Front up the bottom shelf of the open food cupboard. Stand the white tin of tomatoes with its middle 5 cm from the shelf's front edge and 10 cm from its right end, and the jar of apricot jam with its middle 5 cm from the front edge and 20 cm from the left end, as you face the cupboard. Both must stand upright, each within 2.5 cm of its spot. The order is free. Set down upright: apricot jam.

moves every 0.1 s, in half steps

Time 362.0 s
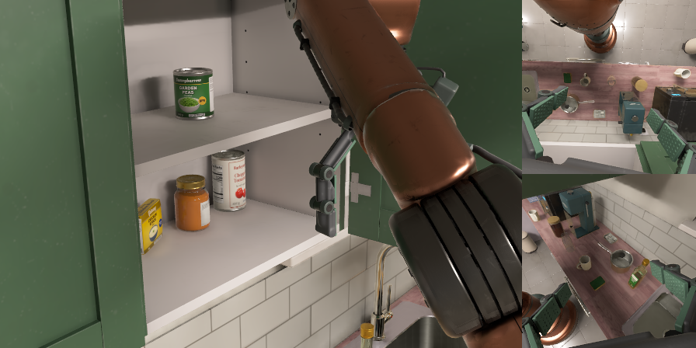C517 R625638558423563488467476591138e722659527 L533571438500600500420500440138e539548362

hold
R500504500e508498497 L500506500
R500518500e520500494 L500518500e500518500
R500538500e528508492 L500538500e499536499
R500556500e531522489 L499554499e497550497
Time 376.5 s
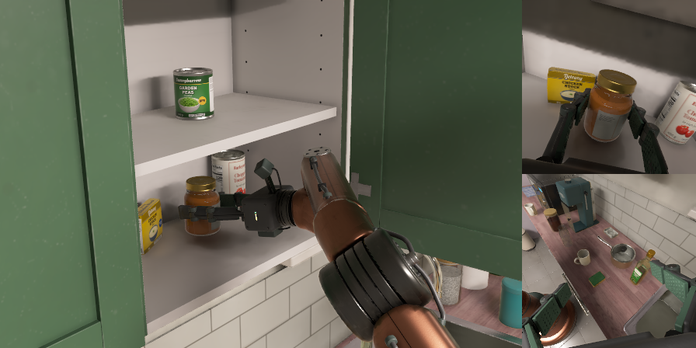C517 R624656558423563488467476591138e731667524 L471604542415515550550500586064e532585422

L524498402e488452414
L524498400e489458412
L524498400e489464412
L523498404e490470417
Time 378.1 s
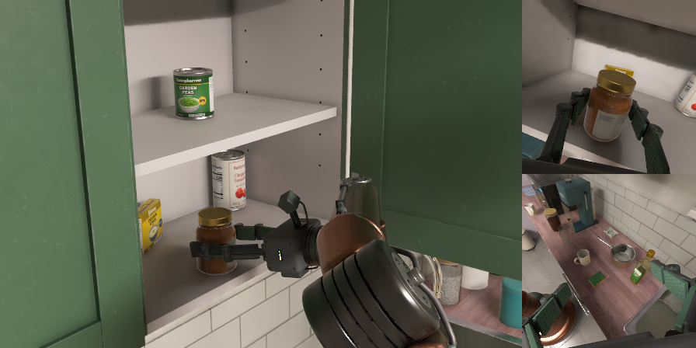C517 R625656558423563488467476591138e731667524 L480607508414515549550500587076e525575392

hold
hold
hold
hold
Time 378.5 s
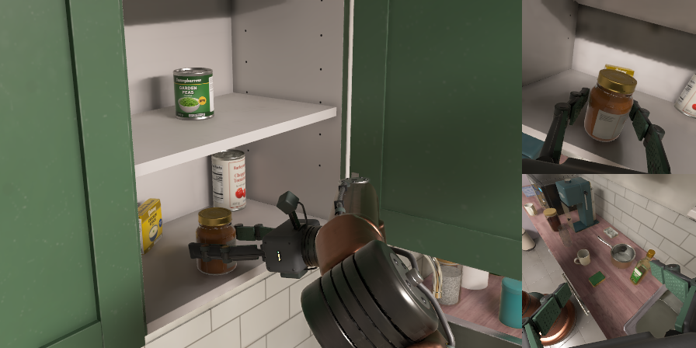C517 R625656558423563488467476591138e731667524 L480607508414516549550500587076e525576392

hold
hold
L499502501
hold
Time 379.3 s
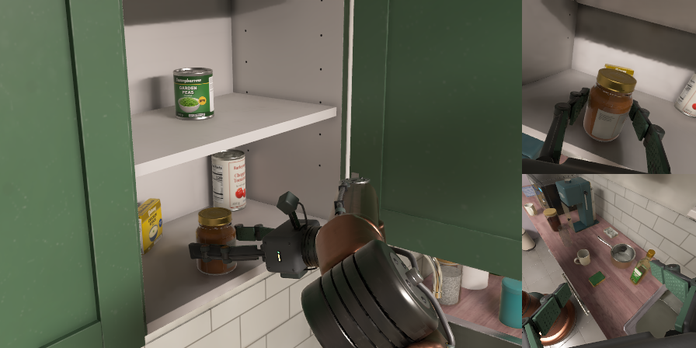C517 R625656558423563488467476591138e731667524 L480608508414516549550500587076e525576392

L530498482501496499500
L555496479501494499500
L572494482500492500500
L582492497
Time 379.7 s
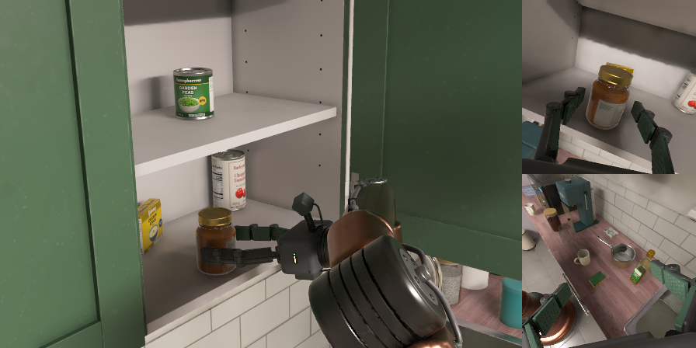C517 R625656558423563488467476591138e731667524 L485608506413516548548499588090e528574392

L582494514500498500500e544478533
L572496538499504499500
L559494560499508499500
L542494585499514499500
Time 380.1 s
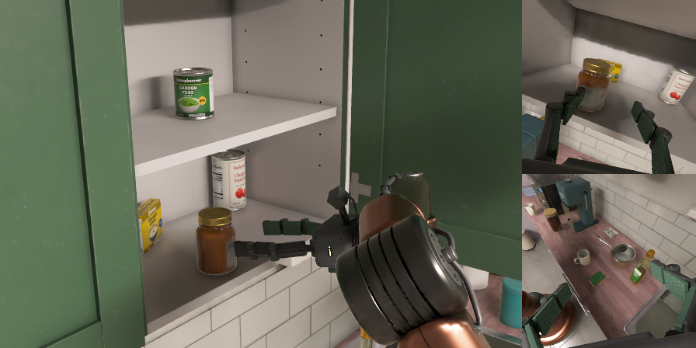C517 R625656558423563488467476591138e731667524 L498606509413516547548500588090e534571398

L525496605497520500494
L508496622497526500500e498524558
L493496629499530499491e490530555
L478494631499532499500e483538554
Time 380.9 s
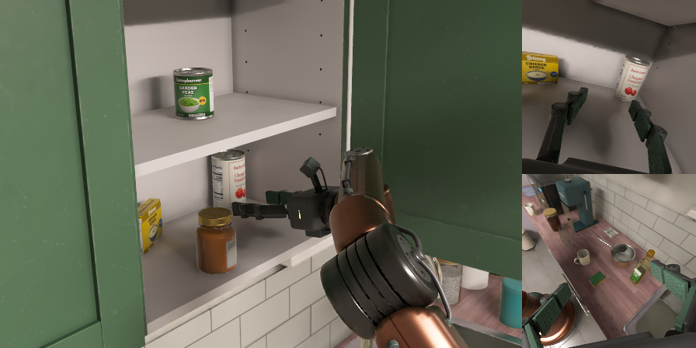C517 R625656558423563489467476591138e731667524 L497605551432518571572501569081e532583419

L464498603504528501500
L473498583504522501500
L477496562504516501500
L486496537
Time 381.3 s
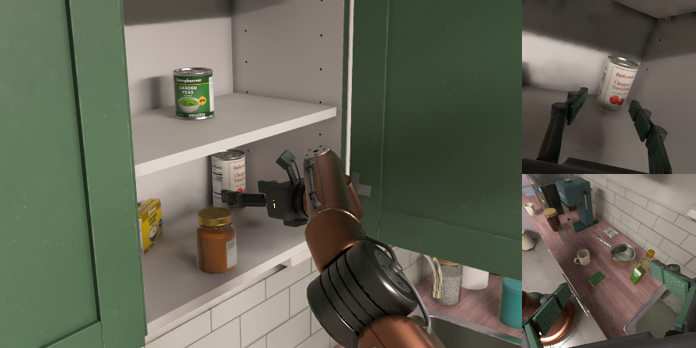C517 R625656558423563489467476591138e731667524 L492605567441517579580500559081e529592427

L491496517503506503500
L497498503
hold
hold
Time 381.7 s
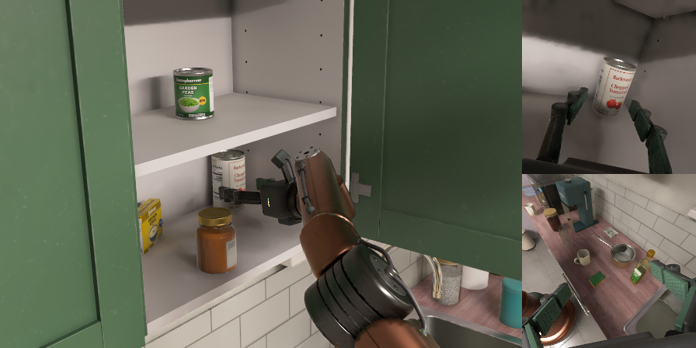C517 R625656558423563488467476591138e731667524 L491605569443516581582500557081e528593428

hold
L491500514
L482500530
L473500547
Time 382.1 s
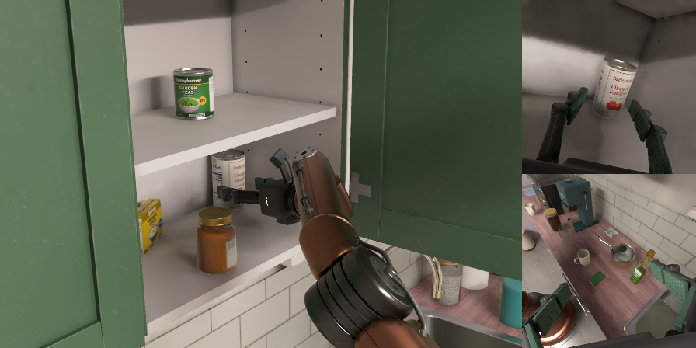C517 R625656558423563488467476591138e731667524 L490605571443516581582500557081e529595430

L467500552
L467500549
L470498544
L474496534
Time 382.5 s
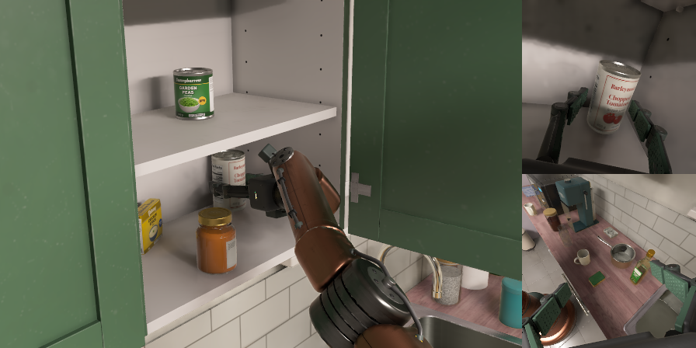C517 R625656558423563488467476591138e731667524 L485605580443516581582500557081e531604440

L479498527503500500472
L486500517
L493500507
L499500499
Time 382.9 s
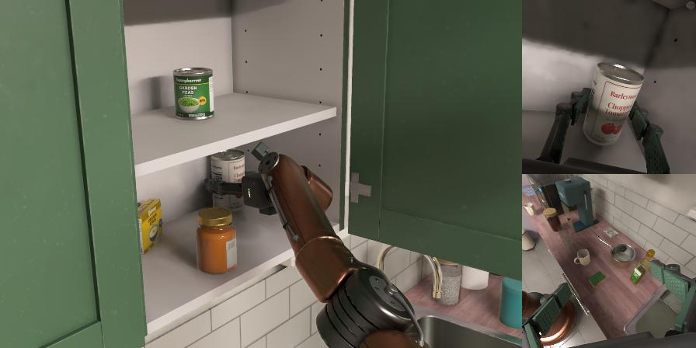C517 R625656558423563488467476591138e731667524 L482605583443516581582500557069e534609445

L500498494
hold
L501498496
L503494494
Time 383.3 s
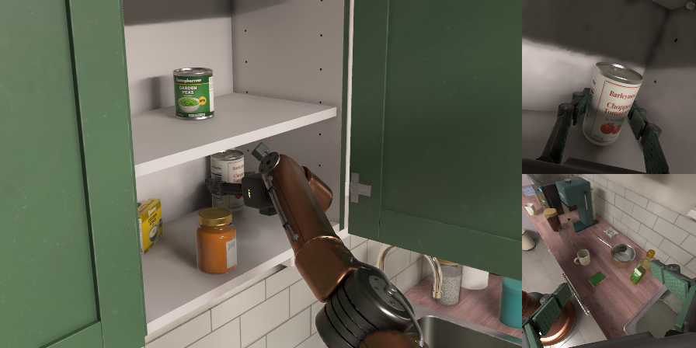C517 R625656558423563488467476591138e731667524 L482605583443516581582500557068e533609444

L504490493
L506484492
L504478490
L506482492
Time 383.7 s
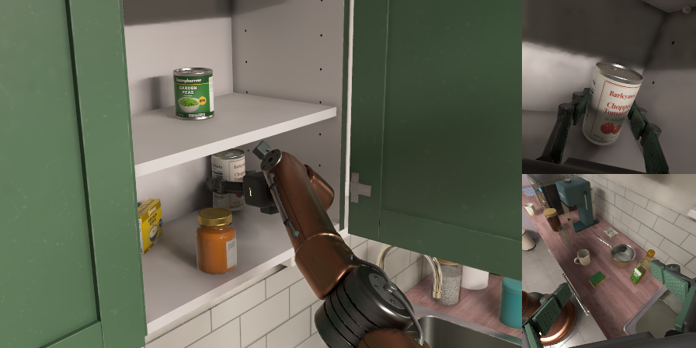C517 R625656558423563488467476591138e731667524 L483604582443516581582500557068e533607443

hold
L501492496
hold
hold
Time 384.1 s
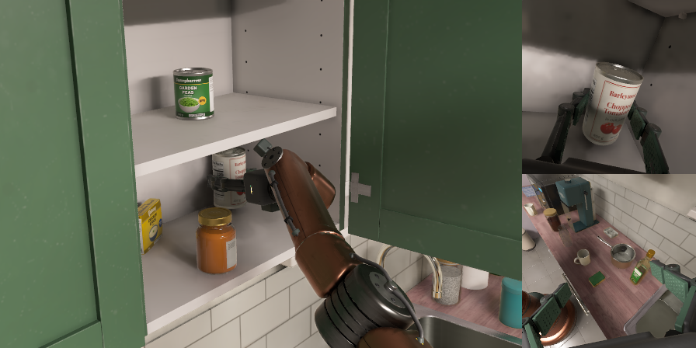C517 R625656558423563488467476591138e731667524 L483602582443516581582500557068e533606443

hold
hold
hold
L503494497
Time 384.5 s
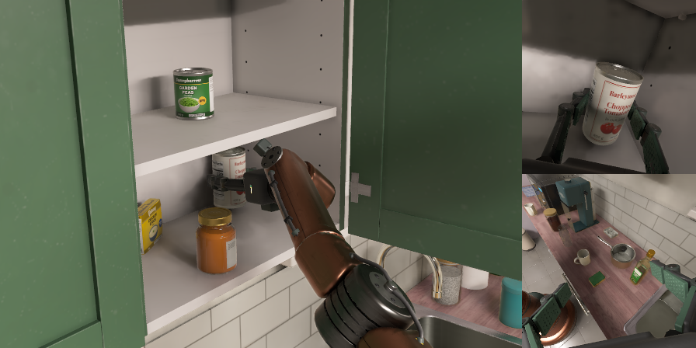C517 R625656558423563488467476591138e731667524 L483602581443516581582500557068e533606443

hold
L501494496
hold
hold
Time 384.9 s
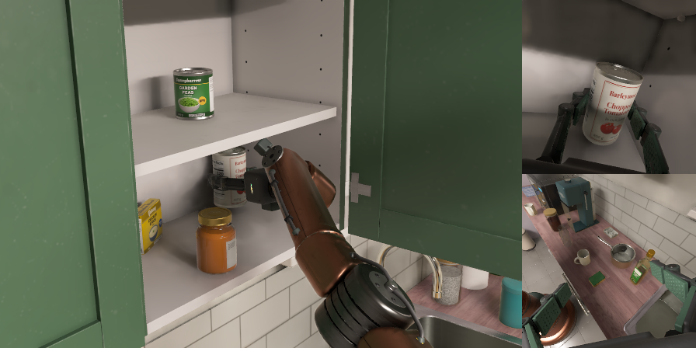C517 R625656558423563488467476591138e731667524 L483602581443516581582500557068e533606443

hold
L510496487
L521496473
L535496456500502500500
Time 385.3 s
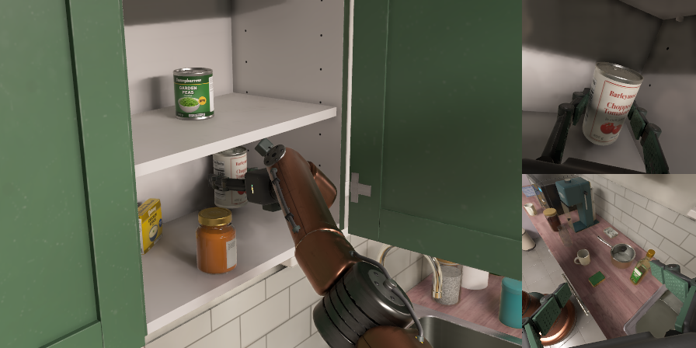C517 R625656558423563488467476591138e731667524 L484602581443515581582500557068e532604441

L544498442
L554496429e487428425
L560498421e495426421
L567498414
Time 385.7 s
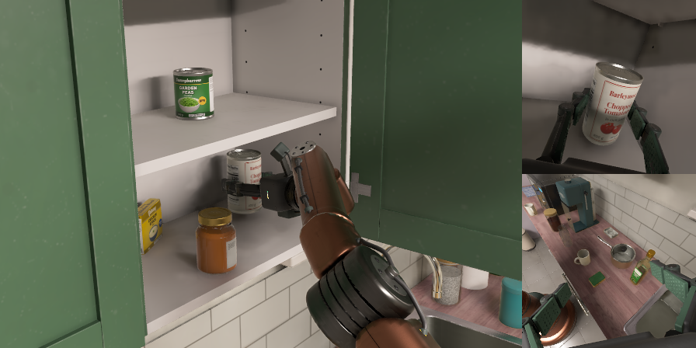C517 R624656558423563488467476591138e731667524 L493602570444515582583500556068e530593429

L570498411
L568498410
L564498414
L555500425e504460442
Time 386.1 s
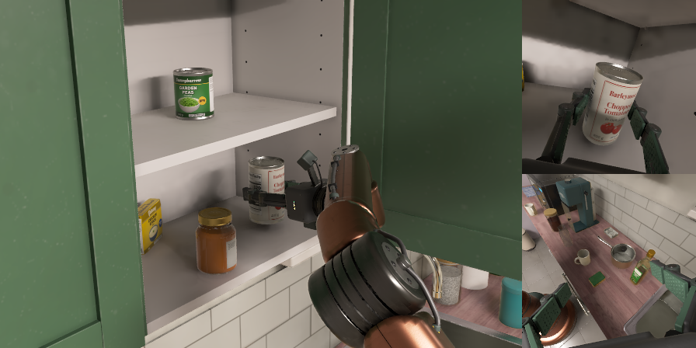C517 R625656558423563488467476591138e731667524 L504602555444515582583500557068e529583415

L548502438
L535506453499498501500
L526510466
L514514480
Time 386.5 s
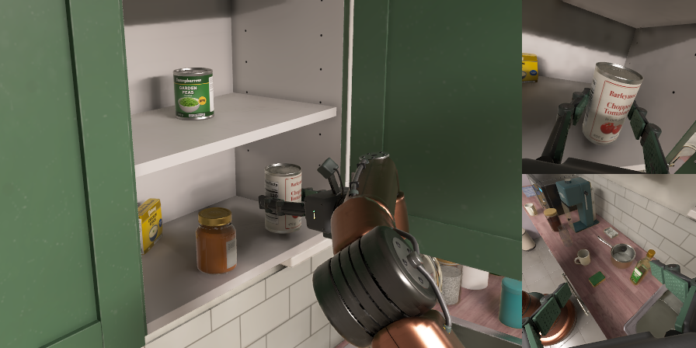C517 R625656558423563488467476591138e731667524 L510602547444515581582500557068e529579409

L507514490
hold
L500504497500500500511
hold
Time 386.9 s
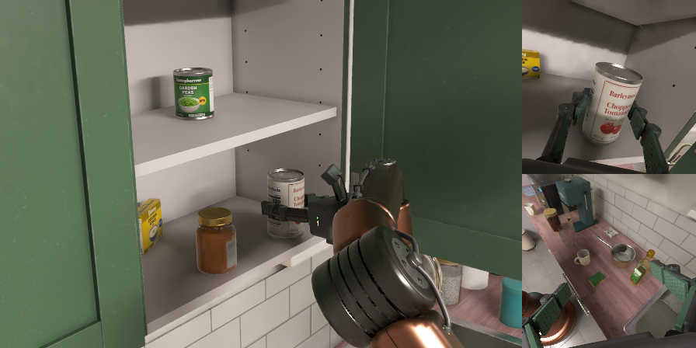C517 R625656558423563488467476591138e731667524 L512605546443515581582500557069e529579408

L500500497
hold
hold
hold
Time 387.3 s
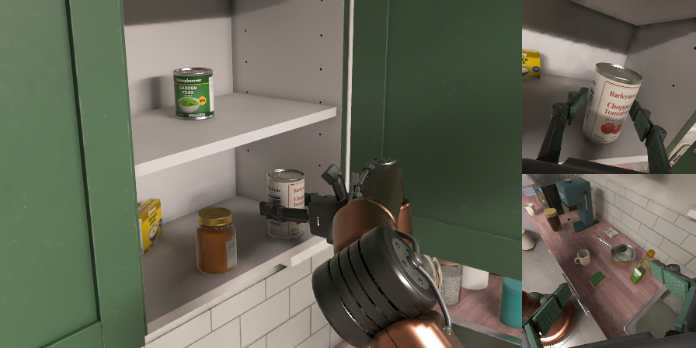C517 R625656558423563488467476591138e731667524 L512605545443515581582500557079e529579408

hold
hold
hold
hold
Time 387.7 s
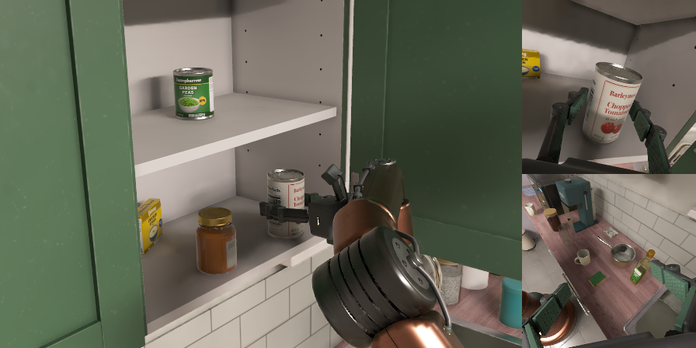C517 R625656558423563488467476591138e731667524 L512605545443515581582500557079e529579408

hold
L499502501
hold
hold
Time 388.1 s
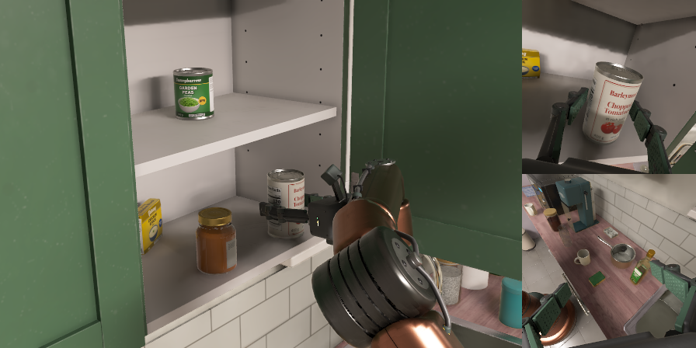C517 R625656558423563488467476591138e731667524 L512605545443515581582500557079e529579409

hold
hold
L507498487500500500513
L517496475
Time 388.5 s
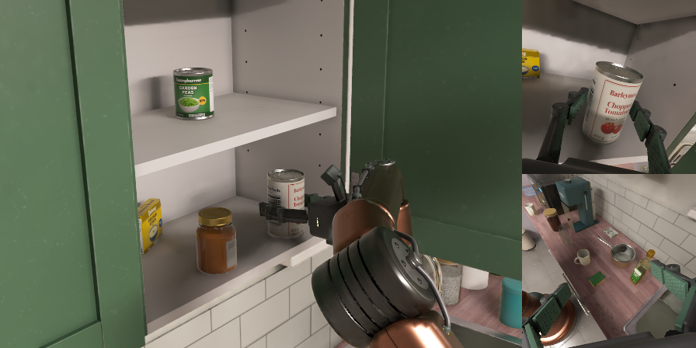C517 R625656558423563488467476591138e731667524 L512605545443515581582500557079e529579408

L527492459
L535492448e507478462
L543490438e509474455
L547490431e510474451
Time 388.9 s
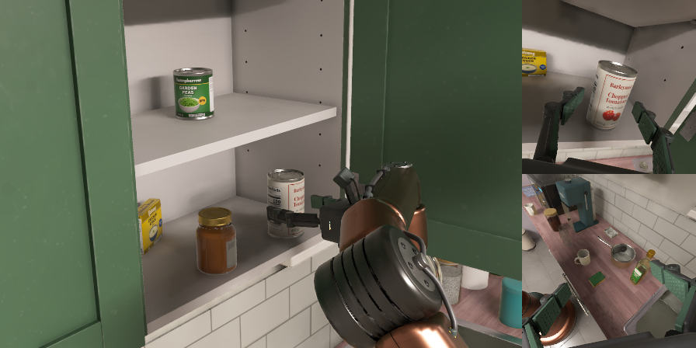C517 R625656558423563488467476591138e731667524 L517604538444515581582500557092e530576402

L545490432e507478451
L543492438e509482455
L535492448e509484463
L527496459
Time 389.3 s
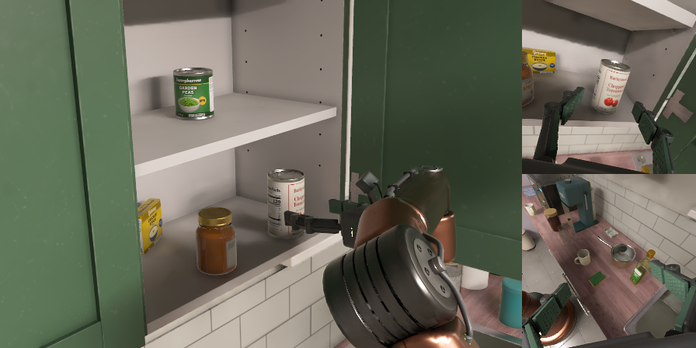C517 R625656558423563488467476591138e731667524 L524603527444515581582500557092e531572394

L517496475
hold
hold
hold
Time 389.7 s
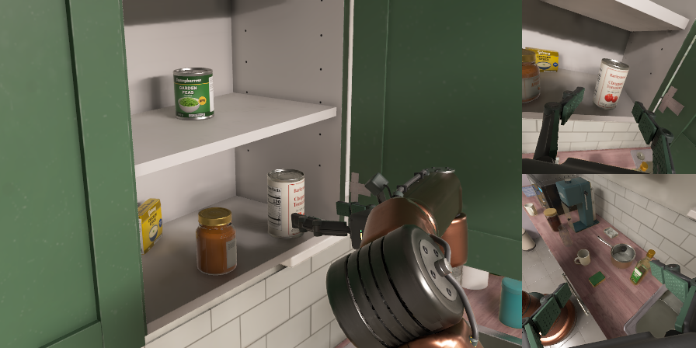C517 R625656558423563488467476591138e731667524 L527602524444515581582500557092e531571392

hold
hold
hold
hold
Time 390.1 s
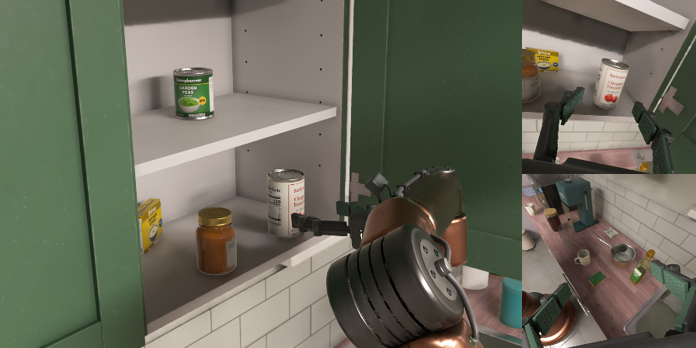C517 R625656558423563488467476591138e731667524 L527602524443515581582500557092e531571392

hold
hold
hold
hold
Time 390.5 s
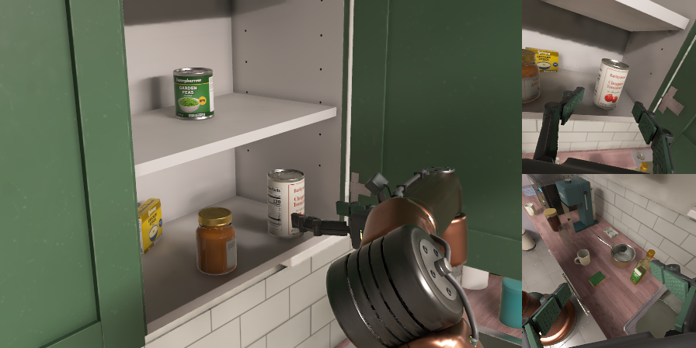C517 R625656558423563488467476591138e731667524 L527602524443515581582500557092e531571392

hold
hold
hold
hold
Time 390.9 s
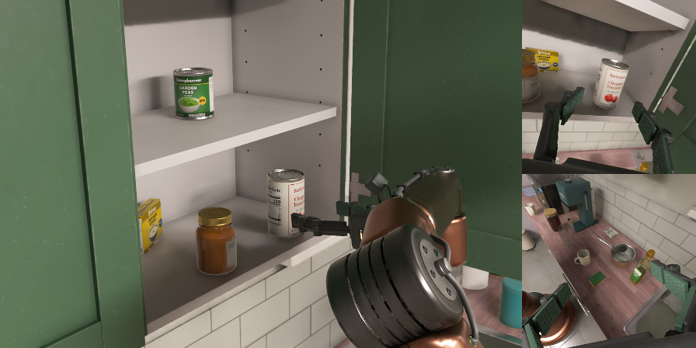C517 R625656558423563488467476591138e731667524 L527602524443515581582500557092e531571392

done
